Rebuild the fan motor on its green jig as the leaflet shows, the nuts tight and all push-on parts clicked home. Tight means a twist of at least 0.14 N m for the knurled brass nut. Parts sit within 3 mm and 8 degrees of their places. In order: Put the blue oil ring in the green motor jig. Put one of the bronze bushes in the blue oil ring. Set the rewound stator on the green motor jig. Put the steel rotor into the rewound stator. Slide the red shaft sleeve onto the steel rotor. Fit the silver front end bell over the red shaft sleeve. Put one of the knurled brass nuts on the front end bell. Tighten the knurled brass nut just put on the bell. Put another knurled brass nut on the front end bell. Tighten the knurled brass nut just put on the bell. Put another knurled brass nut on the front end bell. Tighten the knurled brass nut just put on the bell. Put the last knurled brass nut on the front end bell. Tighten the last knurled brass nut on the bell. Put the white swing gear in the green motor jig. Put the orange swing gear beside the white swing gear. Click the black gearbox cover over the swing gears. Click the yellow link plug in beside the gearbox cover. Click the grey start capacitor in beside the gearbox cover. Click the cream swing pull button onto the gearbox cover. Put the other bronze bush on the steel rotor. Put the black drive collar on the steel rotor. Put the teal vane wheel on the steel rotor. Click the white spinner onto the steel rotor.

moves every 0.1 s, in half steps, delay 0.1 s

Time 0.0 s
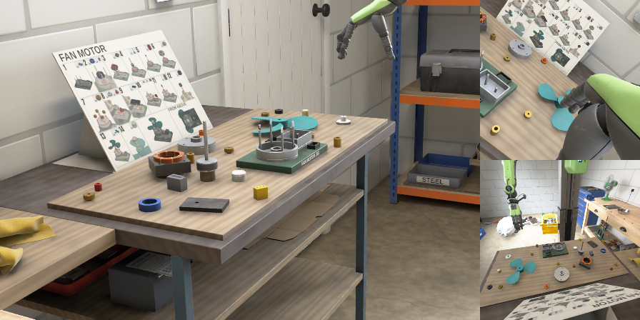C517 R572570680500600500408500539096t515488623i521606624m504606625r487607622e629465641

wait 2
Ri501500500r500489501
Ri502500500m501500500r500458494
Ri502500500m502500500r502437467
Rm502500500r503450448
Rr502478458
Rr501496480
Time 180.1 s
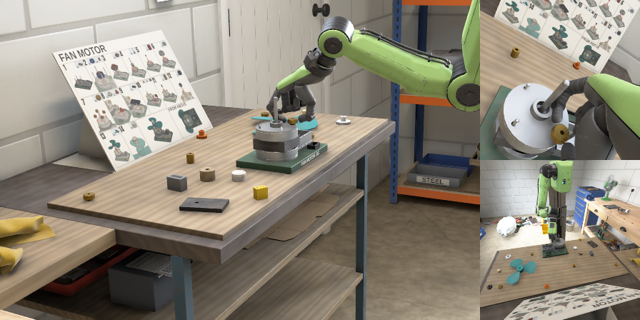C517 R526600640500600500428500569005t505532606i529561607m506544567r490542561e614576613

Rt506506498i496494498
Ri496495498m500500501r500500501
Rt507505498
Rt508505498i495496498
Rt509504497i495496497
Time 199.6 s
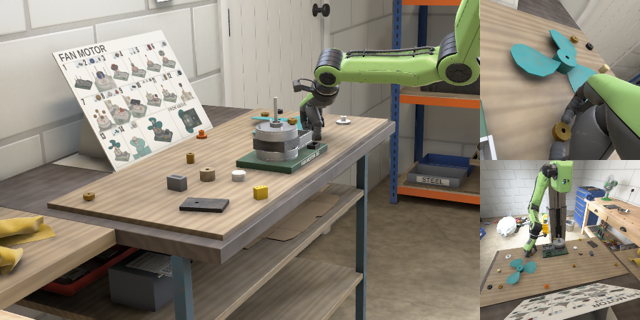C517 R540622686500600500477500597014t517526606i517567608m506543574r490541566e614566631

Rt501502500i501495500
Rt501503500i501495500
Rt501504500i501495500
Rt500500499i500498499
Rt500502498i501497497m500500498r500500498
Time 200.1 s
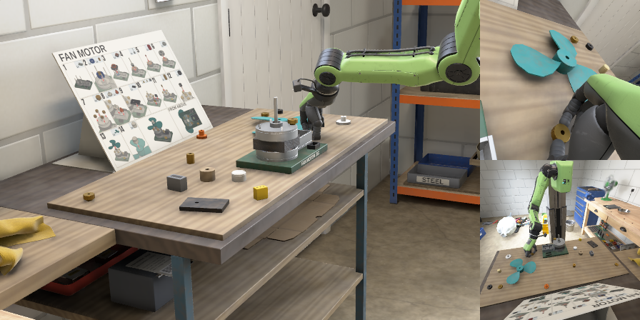C517 R540622686500600500477500597009t518528607i518562609m506543574r490541566e614566631

Rt500504498i501495497m500500497r500500497
Rm500500497
Rt500505499i501494498m500500497r500500497
Rm500500497r500500497
Rm500500497
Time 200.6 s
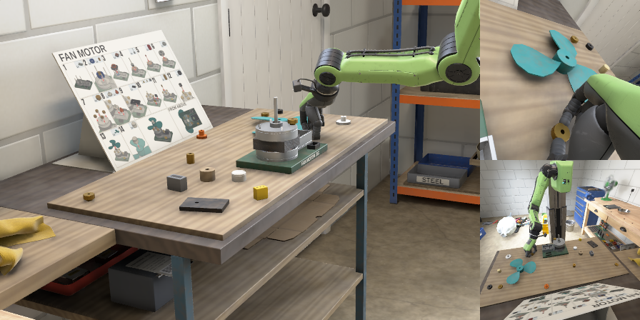C517 R540622686500600500477500597008t518530606i519562608m506543570r490541562e614566631

R500496500500502500500m500500497r500500497
R500472500500506500500
R498444498502510500500m500500497r500501497
R492422487502508498500
R482412473502502498500
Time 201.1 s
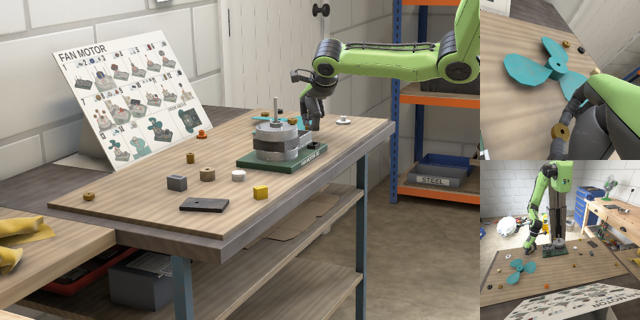C517 R539612685501600501482499598007t518530607i519562608m506543565r490542558e614565633

R469416453502488498500m500501498r500501498
R459426435500478500500
R457434427500472500500
R455436426498470500500
R453438424498468498500
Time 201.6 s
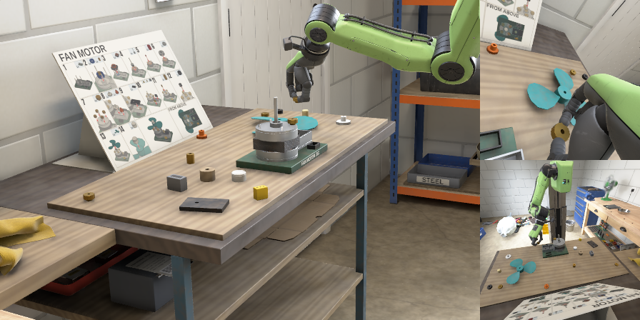C517 R530592669500600502464498593008t518530607i519562608m506544563r490543556e609566631

R451438424498466498500
R451438424500466500500
R453440424500466500500
R455452426498466500500
R454466428498466500500
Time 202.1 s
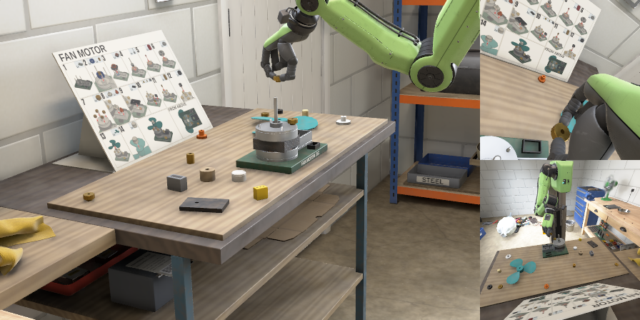C517 R519578651501600502439499580008t518530607i519562608m506544563r490543556e598567624

R456486431498466500500
R458506433498466500500
R467544448498472502500
R481576469500482502500
R492586485500490502500
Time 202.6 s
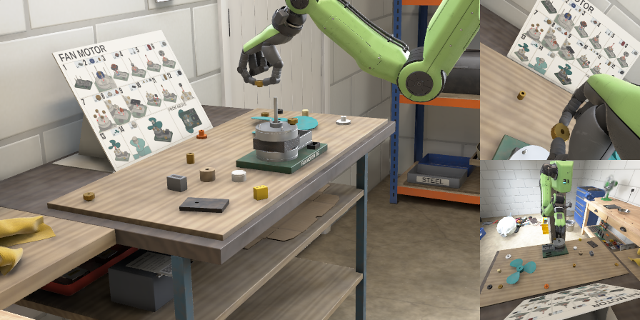C517 R508580636500600501420500560008t518530607i519562608m506544563r490543556e589570612

R499576496500494502500
R500560498
R500546498498498500500
R500526498
R500510500500500500500
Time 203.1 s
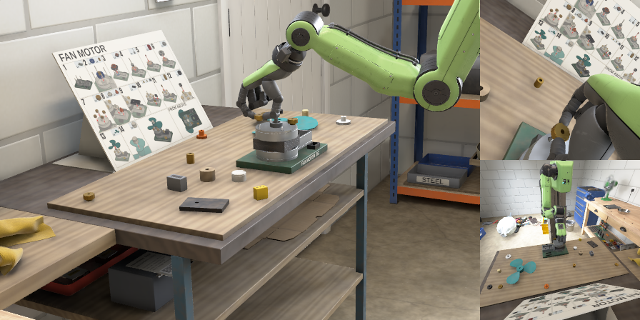C517 R508597635500600500417500556008t518530607i519562608m506544563r490543556e596574608

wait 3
R500498500
hold
R500496500
hold
hold
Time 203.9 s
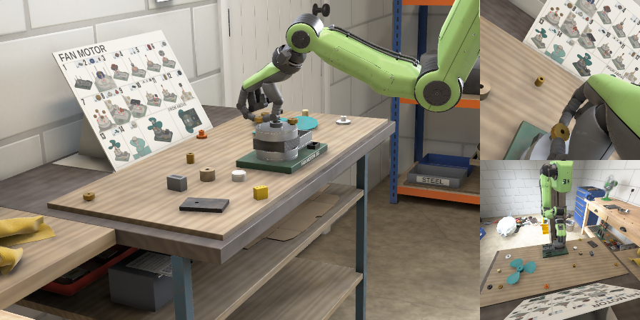C517 R508597635500600500417500556008t518530607i519562608m506544563r490543556e596574607

hold
R500502500
hold
R502504500
R502506500
R500506500
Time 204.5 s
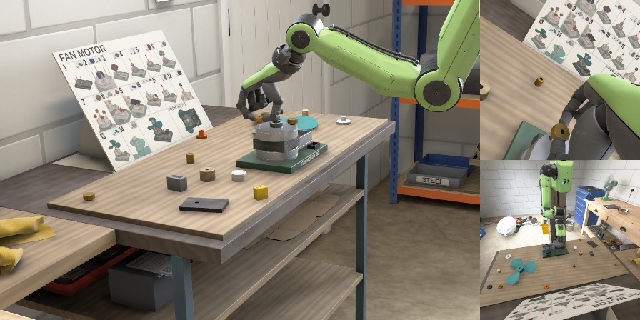C517 R508598635500600500417500556008t518530607i519562608m506544563r490543556e597574607

R500506500
R500506498
R500508498
hold
hold
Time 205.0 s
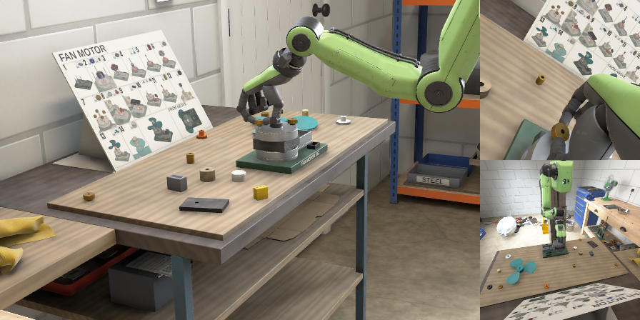C517 R508600635500600500417500556008t518531606i519562608m506544563r490543556e597575607

hold
Rt500504499i500496499m500500501
Rt500500499i500502500m500500502r500500502
Rt500497500i500505500m500500503r500499502
Rt497498500i503504500r500499503
Rt493499500i508501500m500500502
Rt489502500i511497500m500500502r500500502
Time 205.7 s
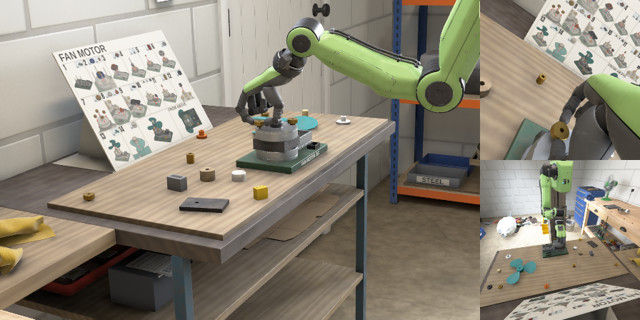C517 R508600635500600500417500556012t516528606i520567609m506544566r490542558e597575607

Rt489503500i509495500
Rt494504500i503495499m500500502r500500501
Rt499505500i499494499r500500501
R500502502t502507498i496493498
Rt504506499i496494499r500500501
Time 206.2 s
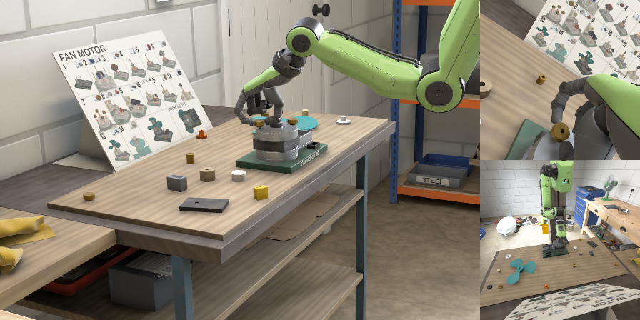C517 R508600635500600500417500556003t508534606i529560608m506544569r490542561e597575607

R500502500m500500501
Rt504503499i496496498
Rt505503498i496496497
Rt506502498i495496497
Rt507503498i495496498r500500501
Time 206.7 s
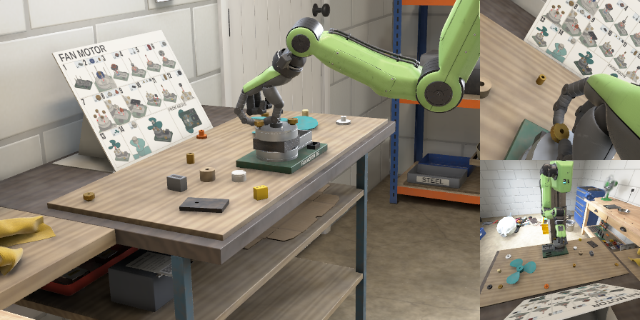C517 R508600635500600500417500556004t510534607i526560609m506544570r490542561e597575607

Rt507503498i494496498
Rt507503498i495495498
Rt506504497
Rt503499499i498499499
Rt502498499i499502499
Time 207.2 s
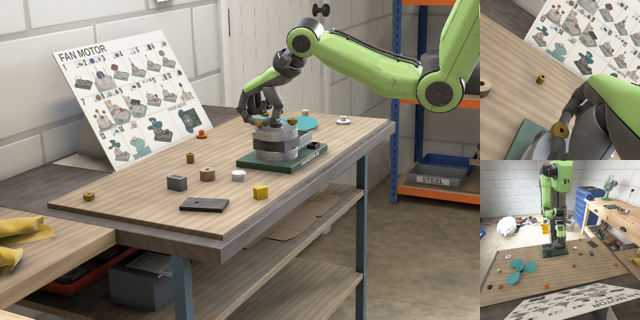C517 R508600635500600500417500556007t518531607i519563609m506544570r490542562e597575607

Rt501497499i499504499
Rt499498500i501503500
Rt494499500i505501500
Rt489501500i510498500
Rt487502500i511496500
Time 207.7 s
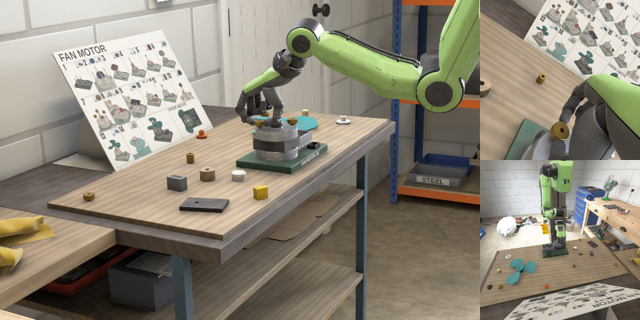C517 R508600635500600500417500556011t513529606i523566608m506544570r490542562e597575607

Rt491503500i507495500
Rt497505500i502494499
Rt501507499i497493498
Rt504507499i496493498
Rt504504500
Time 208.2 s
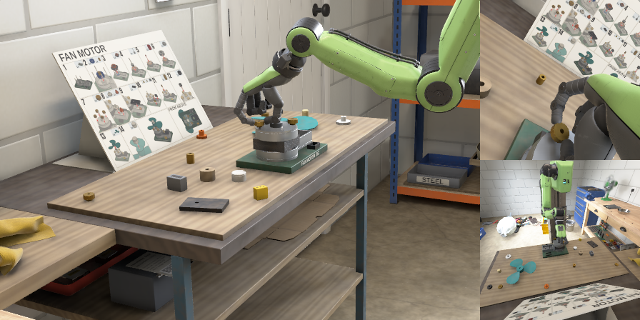C517 R508600635500600500417500556002t507535606i529559608m506544570r490542562e597575607

Rt504503499i496495498
Rt505502499i495496498
Rt506502499i494496498
Rt507502498i494496497
Rt508502498i495496497
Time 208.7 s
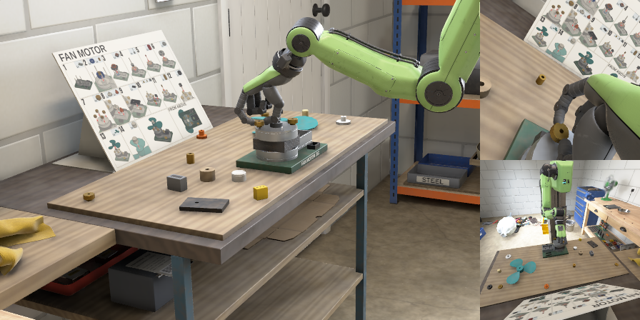C517 R508599635500600500417500556005t511533607i524562609m506544570r490542562e597575607

Rt508503497i495495497
Rt507503498i496494498
hold
Rt502498500i499500500
Rt501497499i499503499
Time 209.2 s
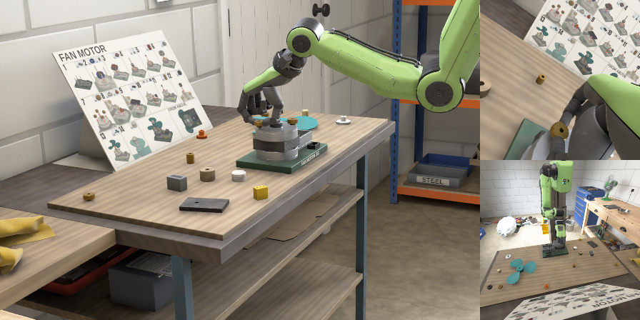C517 R508600635500600500417500556008t519531607i518563609m506544570r490542562e597575607

Ri500504499
Rt497498500i504503500
Rt491500500i509500500
Rt487502500i512496500
Rt489503500
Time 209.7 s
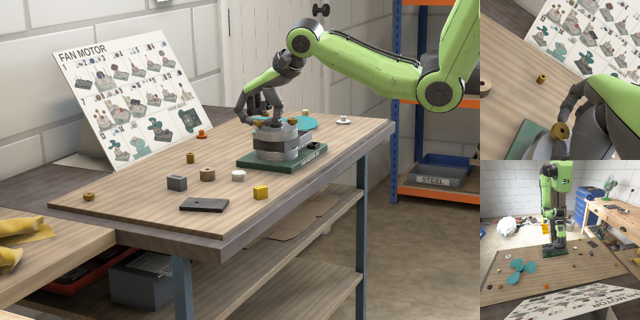C517 R508600635500600500417500556011t511529606i527565608m506544570r490542562e597575607

Rt495504500i503495500
Rt500506500i498494499
Rt503507499i496492498
Rt504505499
Ri496495498
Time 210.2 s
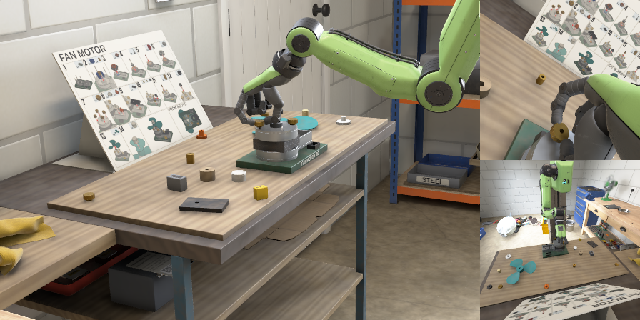C517 R508600635500600500417500556002t508535606i529559608m506544570r490542562e597575607

Rt505503499
Ri495496498
Rt507502499i495496498
Rt507502498i494496497
Rt508503498i494496497
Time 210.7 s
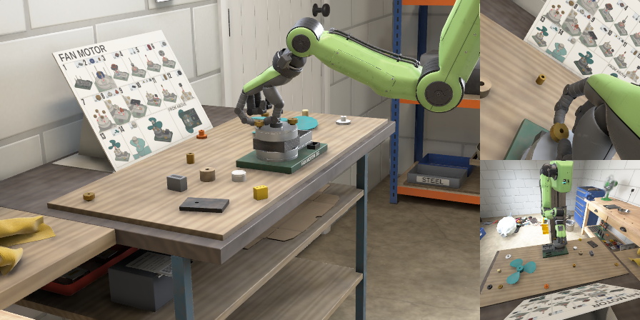C517 R508600635500600500417500556005t512533607i524562609m506544570r490542562e597575607

Rt507503497i495495497
Rt506503498
Rt503498500i498499500
Rt503497500i499502500
Rt502497500i499504500
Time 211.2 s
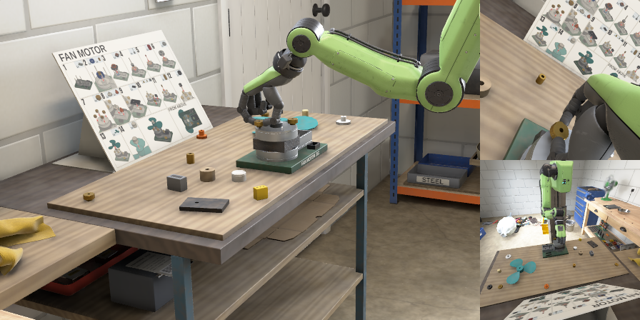C517 R508600635500600500417500556009t518530607i518564609m506544570r490542562e597575607

Rt499498499i502503499
Rt493499500i507501500
Rt488501500i511497500
Rt487503500i510496500
Rt492504500i505495500
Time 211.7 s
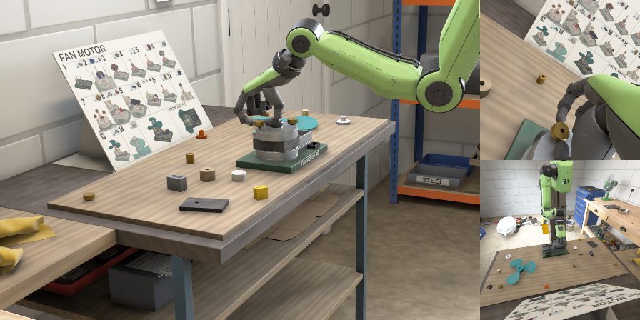C517 R508600635500600500417500556010t509530606i528564609m506544570r490542562e597575607

Rt498505499i501494499
Rt502506499i497493498
Rt504507499i496493498
Rt504504500
Rt504503499i496496498
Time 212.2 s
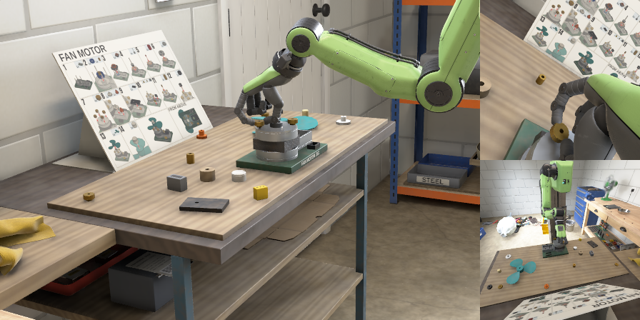C517 R508600635500600500417500556002t508535606i529559609m506544570r490542562e597575607

Rt505502499i495496498
Rt507502498i495496497
Rt508502498i495496497
Rt508502498i495496497
Rt507503498i494495497
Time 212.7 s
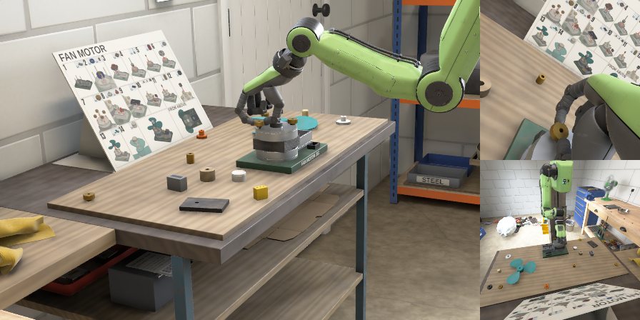C517 R508600635500600500417500556005t513533607i524562609m506544570r490542562e597575607

Rt506503498
Rt505504498i498494498
Rt503498500i499501500
Rt502497500i499504500
Rt500497500i500504500
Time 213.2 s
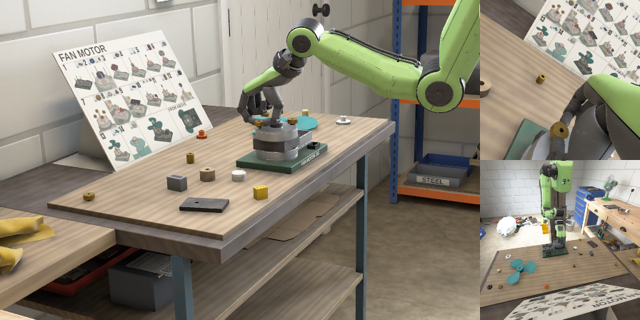C517 R508600635500600500417500556010t519530607i518565609m506544570r490542562e597575607

Rt495498500i505502500
Rt490500500i510499500
Rt487502500i512496500
Rt490504500i508495500
Rt495505499i502494499
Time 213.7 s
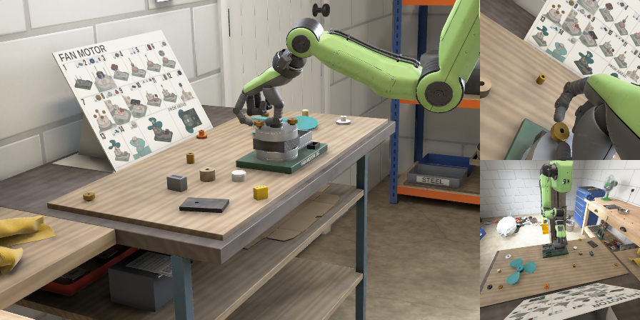C517 R508600635500600500417500556010t509530607i529564609m506544570r490542562e597575607

Rt500507499i498493498
Rt503507499i496493498
Rt504505499
Rt504503499i496495498
Rt505502499i495496498
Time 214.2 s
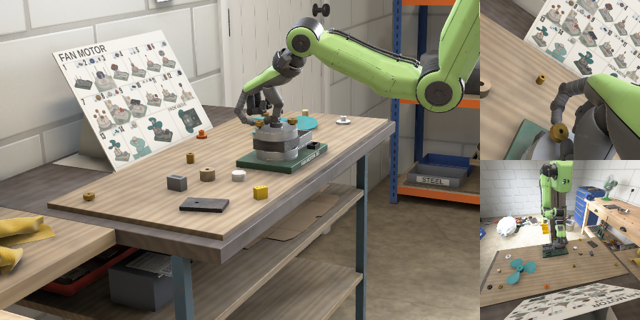C517 R508599635500600500417500556002t508535606i529560609m506544570r490542562e597575607

Rt506502499i494496498
Rt507502499i494496498
Rt508502498i494496497
Rt508502498i495495497
Rt508503498i496494497
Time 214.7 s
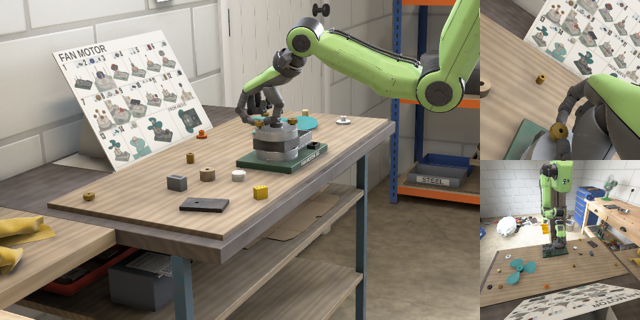C517 R508599635500600500417500556006t513533607i521563609m506544570r490542562e597575607

hold
Rt503498499i498500499
Rt502497499i499503499
Rt502497500i500504500
Rt498498500i503503500
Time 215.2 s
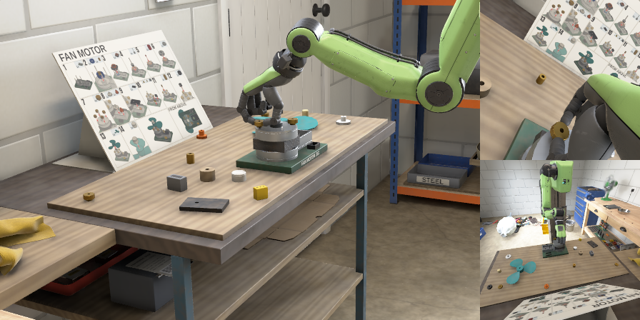C517 R508600635500600500417500556011t519529606i517566608m506544570r490542562e597575607

Rt492500500i508500500
Rt487502500i511497500
Rt488503500i510495500
R500500500t494504500i505495500
Rt499505500i500494499
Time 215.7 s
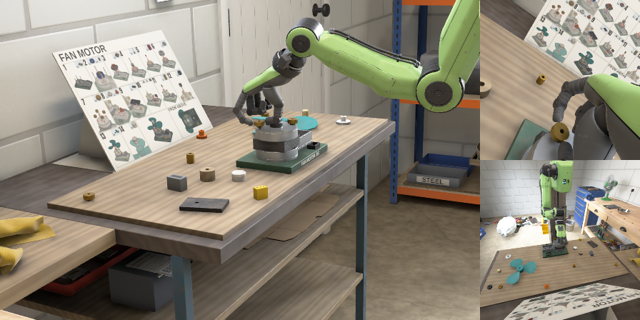C517 R508600635500600500417500556007t507532606i530562608m506544570r490542562e597575607

Rt502507499i496493498
Rt504505499i496494498
hold
Rt505503499i496495498
Rt505503499i495496498
Rt506502499i494496498
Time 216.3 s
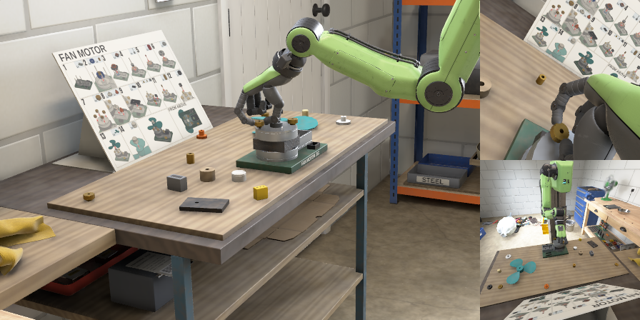C517 R508600635500600500417500556003t509534606i529560609m506544570r490542562e597575607

Rt507502498i494496497
Rt508502498i495495497
Rt507503498i495495497
Rt506503498
Rt503498500i497499500
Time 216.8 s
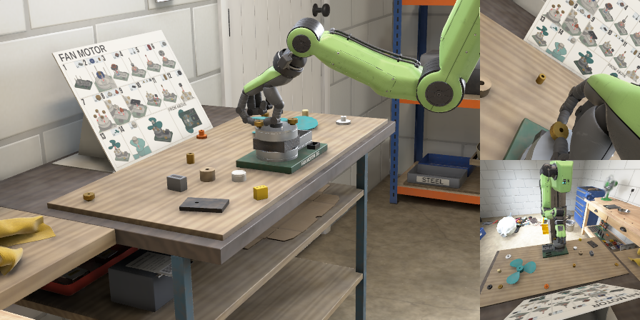C517 R508600635500600500417500556007t517532607i519563609m506544570r490542562e597575607

Rt502498500i499501500
Rt502497500i499504500
Rt500498499i501503499
Rt495499500i506501500
Rt489501500i511498500
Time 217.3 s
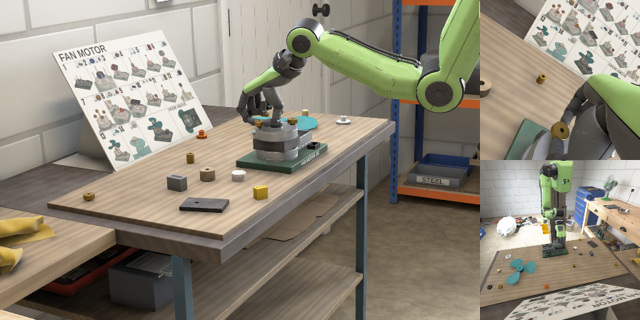C517 R508600635500600500417500556011t519529607i517566608m506544570r490542562e597575607

Rt487502500i512496500
Rt491503500i507495500
Rt497505499i501494499
Rt501506499i497493498
Rt503507499i495493498
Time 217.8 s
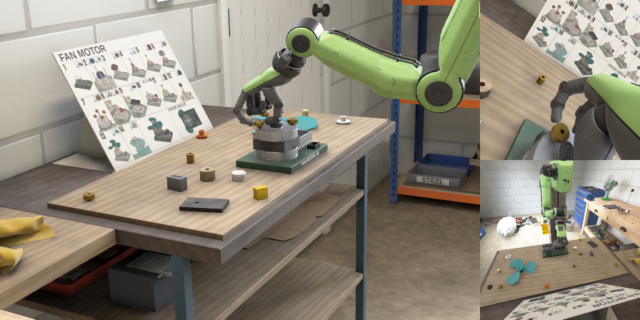C517 R508600635500600500417500556004t507533606i530560608m506544570r490542562e597575607

Rt504504500
Ri496495498
Rt505502499i496496498
Rt506502498i495496497
Rt507502498i494496497
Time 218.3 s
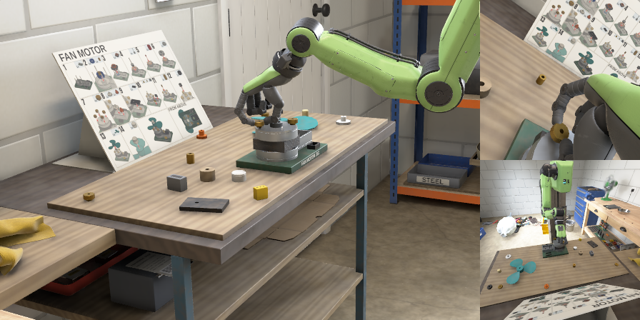C517 R508600635500600500417500556003t509534607i528560609m506544570r490542562e597575607

Rt508502498i495496497
Rt508503498i495495497
Ri496494497
Rt505504498
Rt502498500i498500500
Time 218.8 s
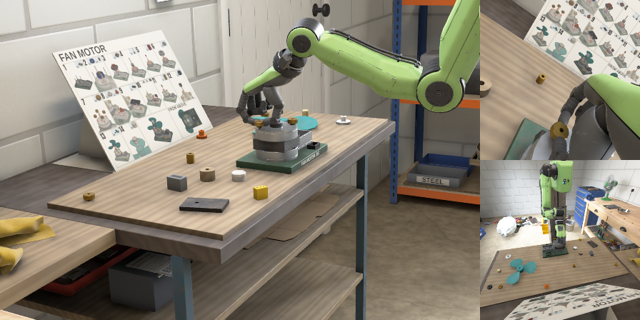C517 R508600635500600500417500556007t517532607i519563609m506544570r490542562e597575607

Rt502497500i499503500
Rt501497500i500504500
Rt497498499i504503499
Rt491500500i509500500
Rt487502500i512496500
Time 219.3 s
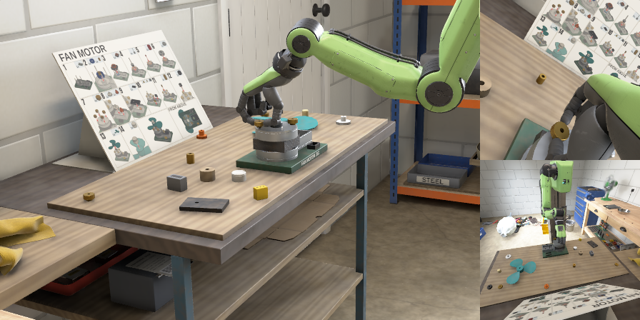C517 R508600635500600500417500556012t518528606i520567608m506544570r490542562e597575607

Rt488503500
Rt494504500i503495500
Rt499506500i498494499
Rt503507499i496492498
Rt504505499
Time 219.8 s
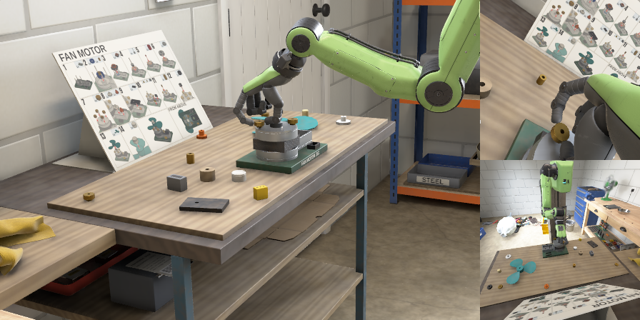C517 R508600635500600500417500556003t507534606i529560608m506544570r490542562e597575607

Rt504504499
Rt505503499i496495498
Rt506503499i495496498
Rt507502498i494496497
Rt507503498i494496497
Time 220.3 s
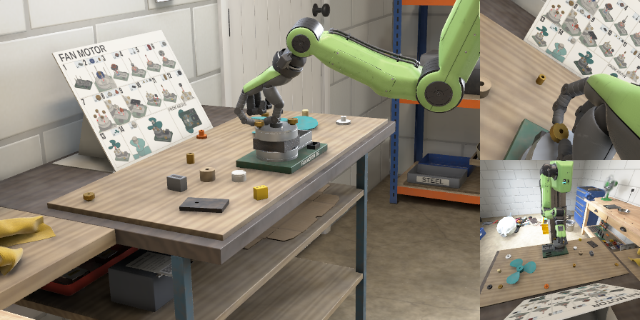C517 R508600635500600500417500556004t511533607i526561609m506544570r490542562e597575607

Rt507503498i494495497
Rt507503497i495494497
Rt506504498
Rt503498499i498499499
Rt502498500i499502500
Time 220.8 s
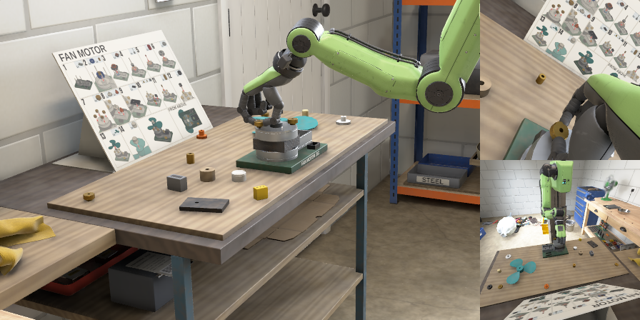C517 R508600635500600500417500556008t518531607i518563609m506544570r490542562e597575607

Rt502497500i500504500
Rt499498500i502503500
Rt494499500i507501500
Rt488501500i511497500
Rt487503500i510496500
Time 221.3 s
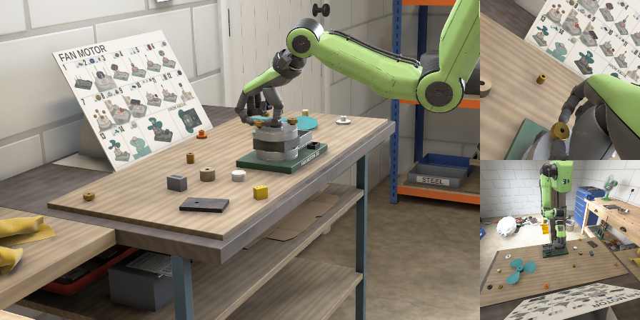C517 R508600635500600500417500556011t513529607i525566609m506544570r490542562e597575607

Rt492504500i505495500
Rt498505500i501494499
Rt502506499i497493498
Rt503507499i496493498
Rt504504499i496495498
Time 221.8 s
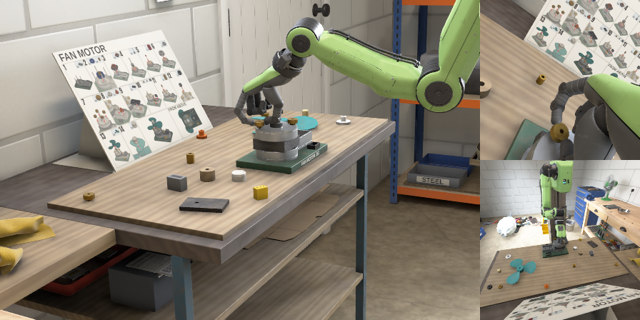C517 R508600635500600500417500556002t508535606i529559609m506544570r490542562e597575607

Rt504503499
Rt505502498i495496497
Rt506502498
Rt507503498i494496497
Rt507503498i494495497
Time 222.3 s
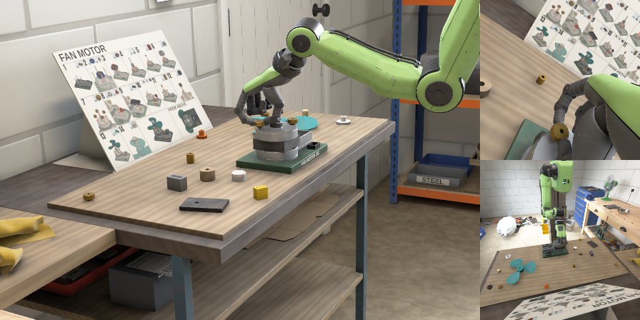C517 R508600635500600500417500556004t511533607i526562609m506544570r490542562e597575607

Rt507503498i494495498
Rt506503498
Rt505504498
Rt502498499i498501499
Rt502497499i499504499
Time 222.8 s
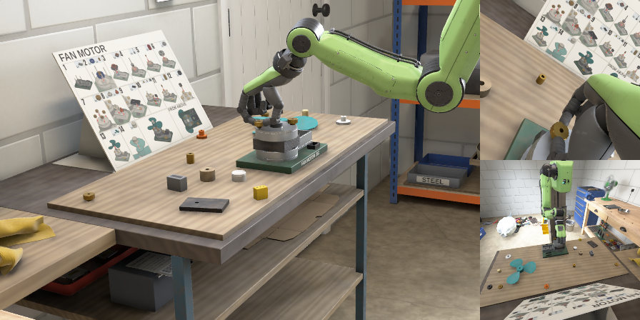C517 R508600635500600500417500556008t519531607i518563609m506544570r490542562e597575607

Rt500497500
Rt496499500i505502500
Rt490501500i510499500
Rt487502500i512496500
Rt490503500i508495500
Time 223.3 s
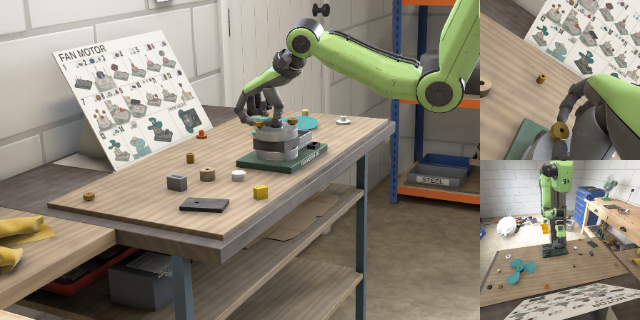C517 R508600635500600500417500556010t511529606i527565608m506544570r490542562e597575607

Rt495504500i502494500
Rt500506500i498493499
Rt503507499i496493498
Rt504505499
Rt504503499i496495498
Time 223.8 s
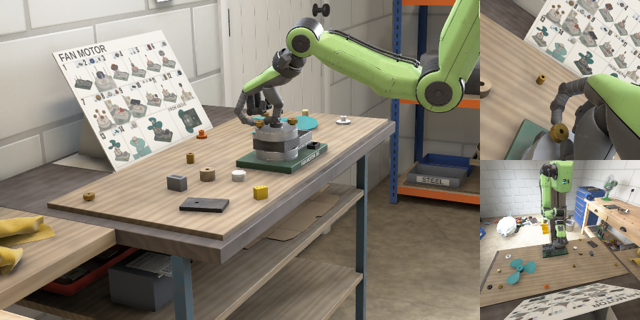C517 R508600635500600500417500556002t508535606i529559609m506544570r490542562e597575607

Rt505503499i495496498
Rt506502499i494496498
Rt507502498i494496497
Rt507503498i494495497
Rt507503498i495494497
